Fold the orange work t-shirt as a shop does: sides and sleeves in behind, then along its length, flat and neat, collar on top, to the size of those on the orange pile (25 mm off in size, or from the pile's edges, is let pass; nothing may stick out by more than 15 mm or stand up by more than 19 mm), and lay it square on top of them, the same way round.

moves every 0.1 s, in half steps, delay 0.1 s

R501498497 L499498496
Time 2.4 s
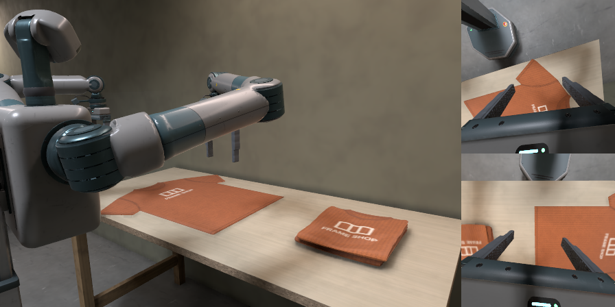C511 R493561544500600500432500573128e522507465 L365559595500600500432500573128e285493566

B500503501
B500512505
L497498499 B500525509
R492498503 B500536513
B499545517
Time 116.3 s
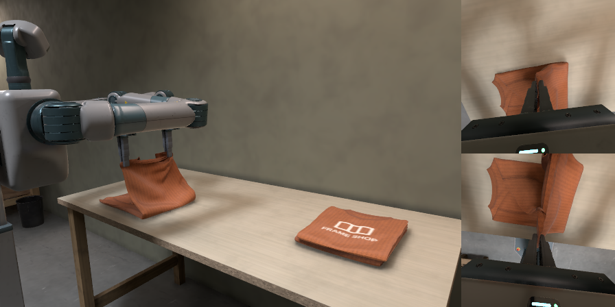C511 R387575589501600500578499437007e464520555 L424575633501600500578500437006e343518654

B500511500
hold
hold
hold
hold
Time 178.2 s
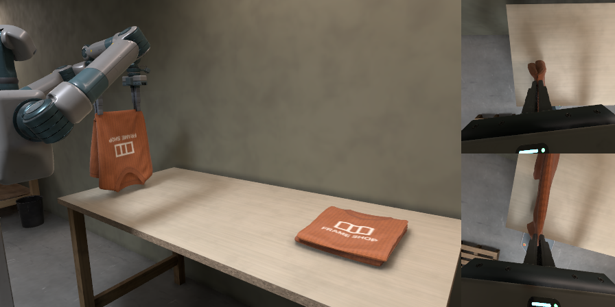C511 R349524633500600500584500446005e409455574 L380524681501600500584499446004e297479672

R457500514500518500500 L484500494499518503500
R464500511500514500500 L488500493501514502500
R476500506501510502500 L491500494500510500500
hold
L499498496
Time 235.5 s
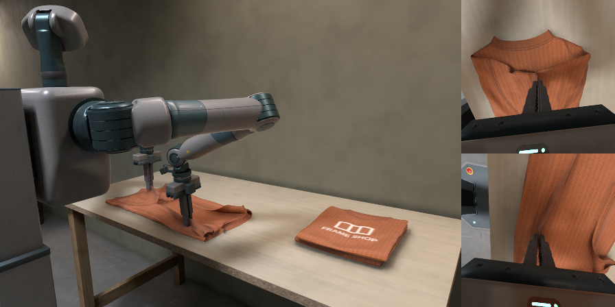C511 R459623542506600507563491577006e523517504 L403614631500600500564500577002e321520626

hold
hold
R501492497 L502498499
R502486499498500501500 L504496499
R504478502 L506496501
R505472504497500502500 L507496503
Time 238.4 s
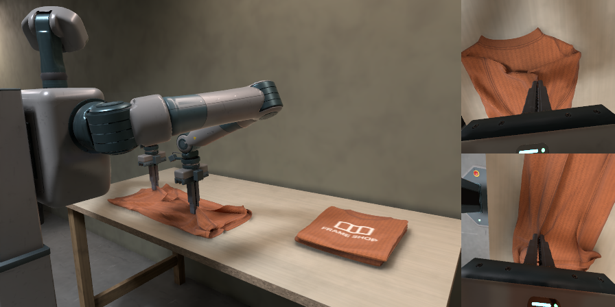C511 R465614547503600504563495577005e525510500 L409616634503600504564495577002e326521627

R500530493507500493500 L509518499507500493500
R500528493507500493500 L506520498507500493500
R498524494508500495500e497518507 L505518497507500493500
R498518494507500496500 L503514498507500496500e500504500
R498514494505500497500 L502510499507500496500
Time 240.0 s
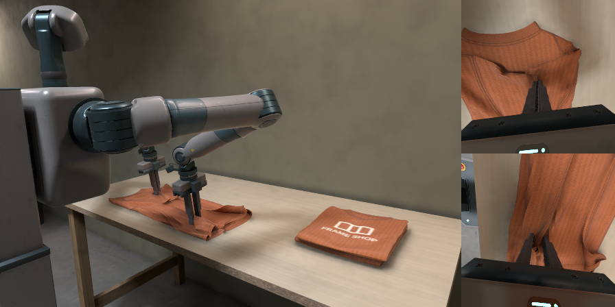C511 R466621546507599508563490577024e525514502 L411622634509599511563486576002e325524626

R507458496493500507500
R512440482491500508504
R529434460491500508500
R546438434491500508500e535452418
R559456419
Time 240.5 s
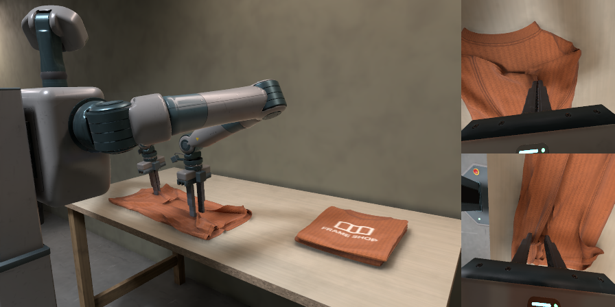C511 R470611541501600502563498577034e529506492 L410622634509599511563486576002e325524626

R562476412
R550496427
R536506448
R517508472
hold
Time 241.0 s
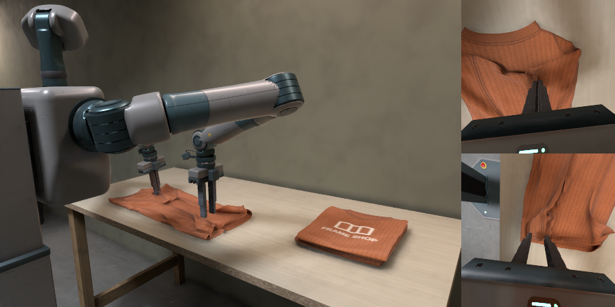C511 R480609528500600501563499578034e535504475 L411621634509599511563486576002e325524626

R501500494
hold
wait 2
R498518501500500500508
R498536504
R499550506e495532525
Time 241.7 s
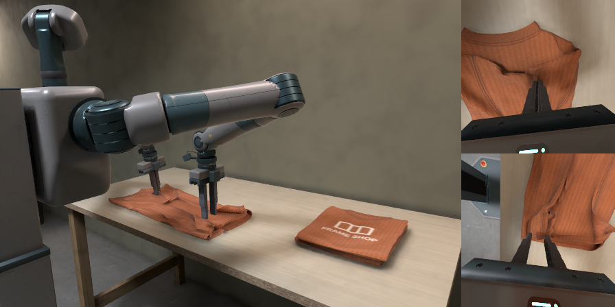C511 R480610528500600500563500578042e536506476 L411621634509599511563486576002e325524626

R499552506
R499546503
R497538499
R499526498
R499514498
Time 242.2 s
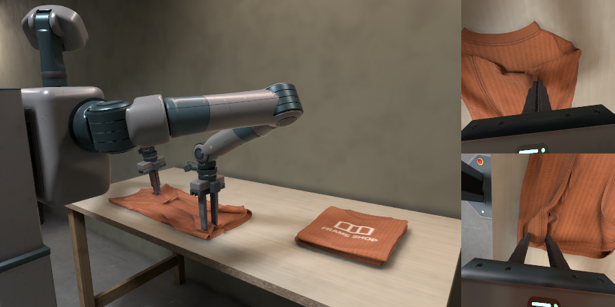C511 R480620529500600500563500578042e535512479 L411622634509599511563486576002e325524626

hold
hold
hold
R501500497500500500493
hold
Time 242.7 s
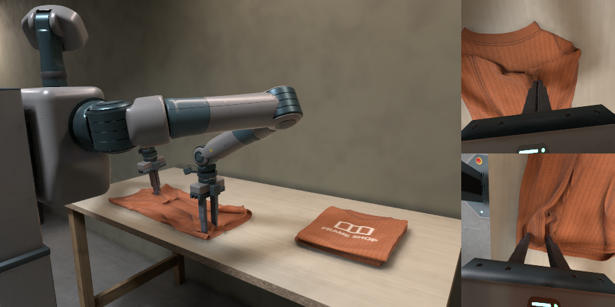C511 R480622529500600500563500578035e535513479 L411622634509599511563486576002e325524626

hold
R499498498
R499498498500500500493
hold
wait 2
R499498498500500500493
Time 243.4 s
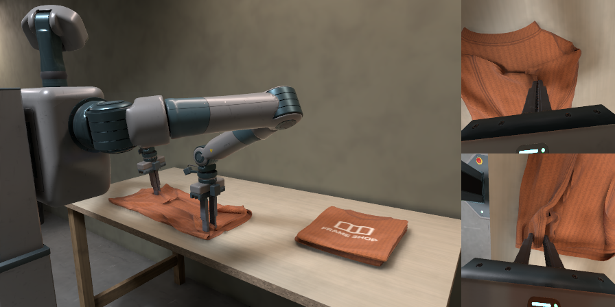C511 R480622529500600500563500578028e535513479 L411622634509599511563486576002e325524626

hold
hold
hold
R499500498500500500493
hold
hold
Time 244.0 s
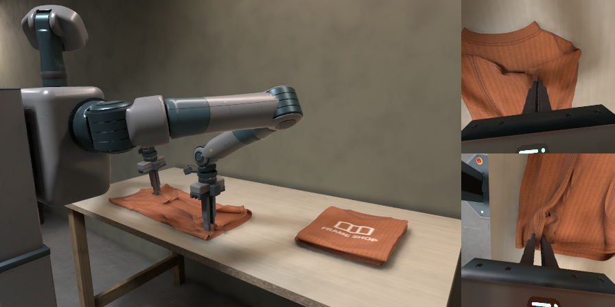C511 R480622529500600500563500578014e535513479 L411622634509599511563486576002e325524626

hold
R501498497500500500493
R501498497500500500493
hold
hold
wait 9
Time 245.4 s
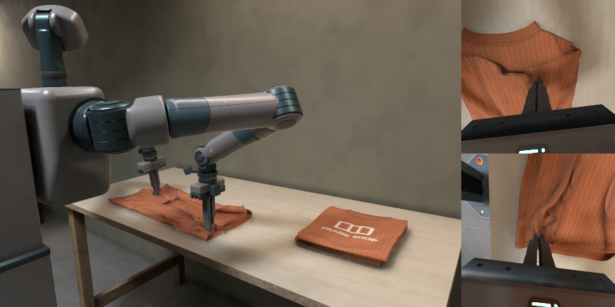C511 R480622529500600500563500578006e535513479 L411622634509599511563486576002e325524626

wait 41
R499490498
R496480498
R495466496
R491458494
R490450492
R489448490e497464495
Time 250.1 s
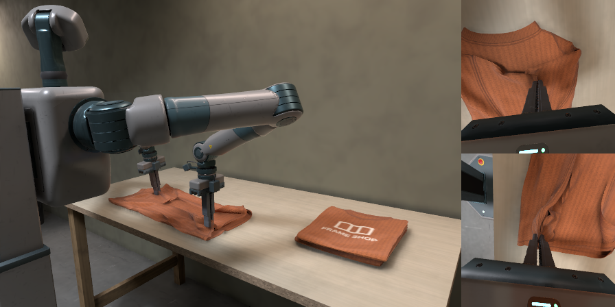C511 R479616528500600500563500578005e535509478 L411622634509599511563486576002e325524626

R486450485e497462495
R485454484
R484460482
R486468485
hold
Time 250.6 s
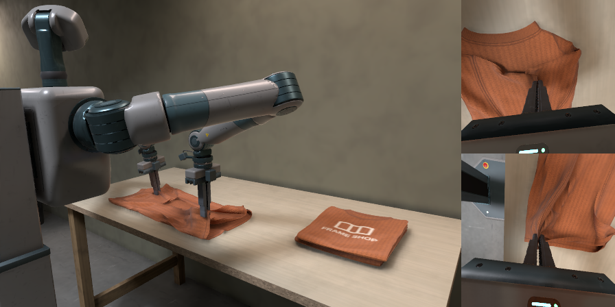C511 R476607526500600500563500577005e535502476 L411621634509599511563486576002e325524626

R496490493
hold
hold
hold
hold
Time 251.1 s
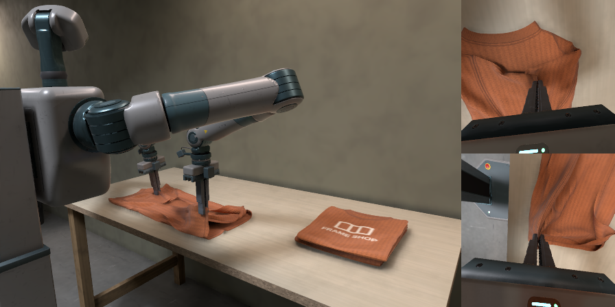C511 R475605525500600500563500578005e535502476 L411622634509599511563486576002e325524626

hold
R497498499
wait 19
L504498502498500501513
L508498509497500502521
L513498513495500503500
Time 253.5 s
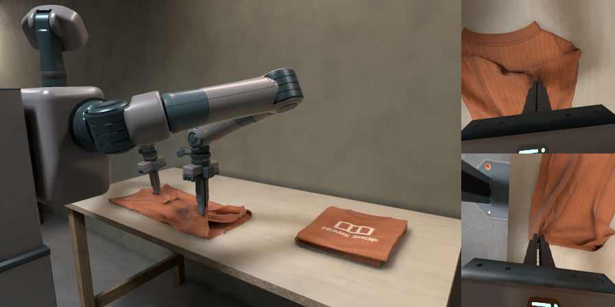C511 R475605525500600500563500578005e535501476 L411622635509599510563486576022e326524626

L516498518496500505500
L522498524496500505500
L526496529
L527486527497498502500
L526474521497500502497
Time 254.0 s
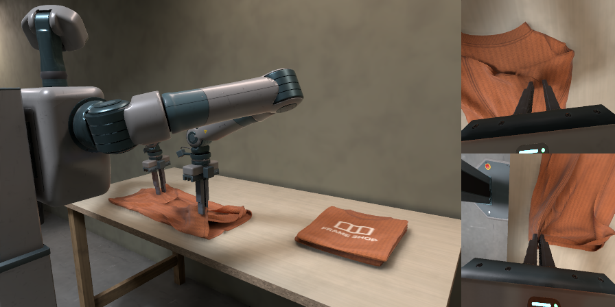C511 R475605525500600500563500578005e535501476 L415621640506600507563491577023e332524627

L524460511497504502500
L519450500498508504500
L518446491498512504500
L519446485498514504500
L523452480498518504500
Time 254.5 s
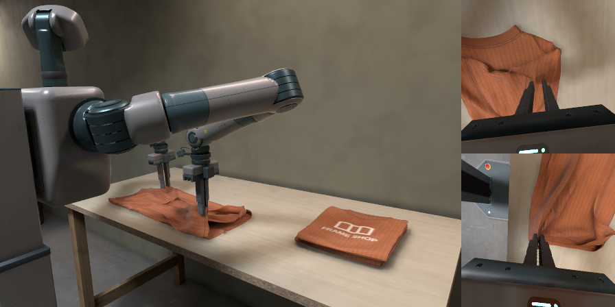C511 R475605525500600500563500578005e535501476 L420613641504600504567494574020e336520627

L527458475496520505496e533478500
L532466472496522505500e545480499
L536470464496524505496
L544474457498528504500
L549474451497530502497
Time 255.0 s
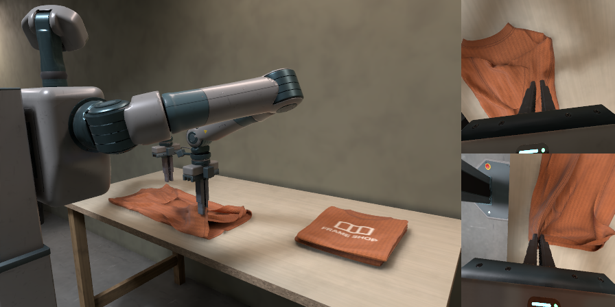C511 R475605525500600500563500578005e535502476 L426605636501600502578498563012e344516627

L554476443495532503500
L559478437495534503500
L563480432495536503500e579490489
L567482427495538503492
L569484426495540503500
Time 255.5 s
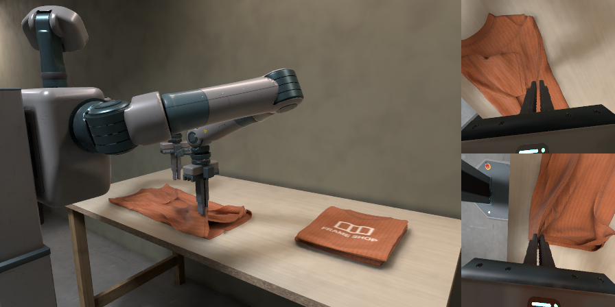C511 R475605525500600500563500578005e535502476 L439601624499600498591502542000e358514626

L572486424494540502500
L572490424494540502500
L571494423494540502500e588506474
L573496421494542502500e592506469
L575498420493544500500e594510465
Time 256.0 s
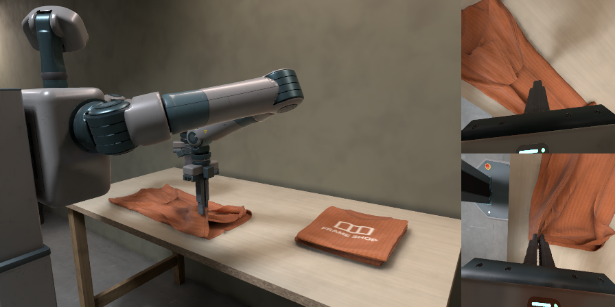C511 R475605525500600500563500578005e535501476 L454599608495600495599505513000e376514621

L580502417493546500500e595518459
L582502413491546501500e600518452
L584504412490546499500e599520447
L585506411490546499500
L584506412490546499500
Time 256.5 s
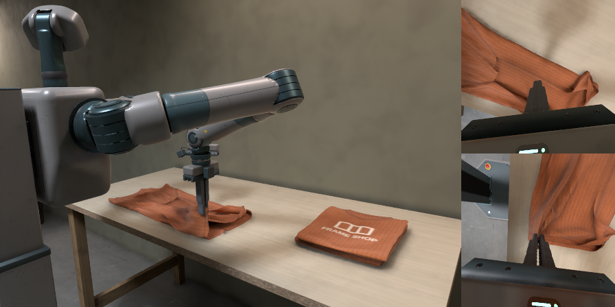C511 R475605525500600500563500578005e535502476 L472600590492599491598506479000e397517611

L580508414492544498500
L574510419492540498500
L565512424492536498500e580524432
L556512432492530498500e570522435
L550512441493526497500e557518441
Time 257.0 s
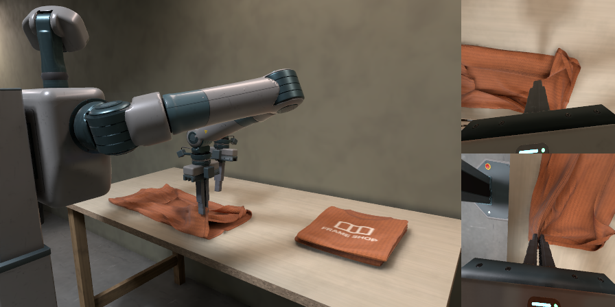C511 R475605525500600500563500578005e535502476 L489602573488598487587504450000e415523597

L541516449496520498500
L533524455496516498500
L525532462496512498500
L521536467497510499500
L516542470
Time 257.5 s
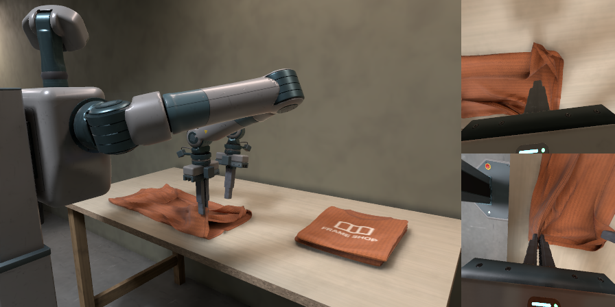C511 R475605525500600500563500578005e535501476 L497607563487598485579501439000e423528588

L511540473499506498500
L506528484
L502514492
hold
hold
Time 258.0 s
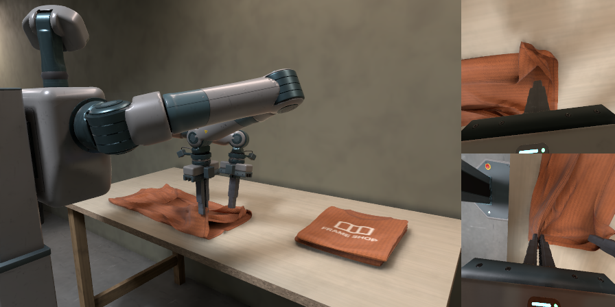C511 R475605525500600500563500578005e535501476 L500614559487598484577500436000e425532584

hold
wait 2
L496498501
hold
hold
L496498501
